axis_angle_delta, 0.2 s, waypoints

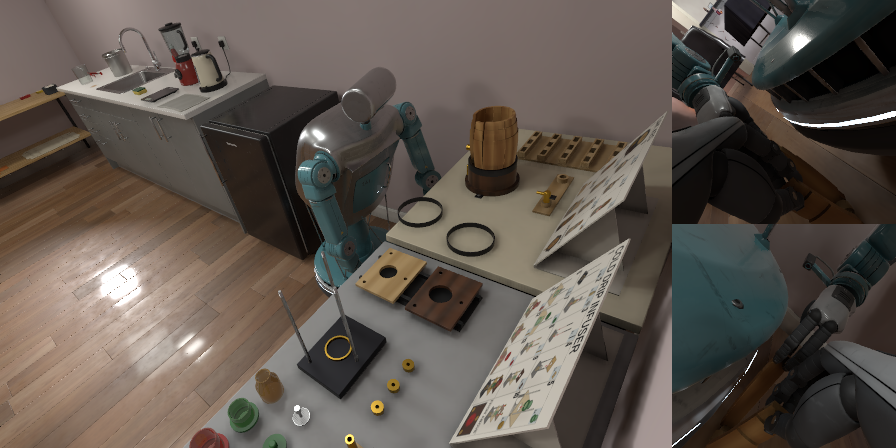R 289 -23 183, 8 16 -98, 16 97 17, 2, tips 15 38 123, 24 55 126, 6 55 125. L 288 72 181, 11 -20 -97, 18 97 -18, 3, tips 15 -37 124, 24 -54 125, 6 -55 125. Base. Camera 1160 -919 1575, -65 47 -60, 69 69 -21

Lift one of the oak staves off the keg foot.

right position: 0.0 0.2 0.0; gripper: 0.0; thumb: 0.9 4.9 -3.6; index: -0.7 -3.0 -1.8; middle: -0.2 -2.5 -1.7
left position: 0.0 -0.2 0.0; rotation: -0.67 -0.22 -0.71 0.7; gripper: 0.0; thumb: 0.8 -4.8 -3.3; index: -0.7 2.9 -1.8; middle: -0.2 2.6 -1.8
base: 0.0 0.0 0.0
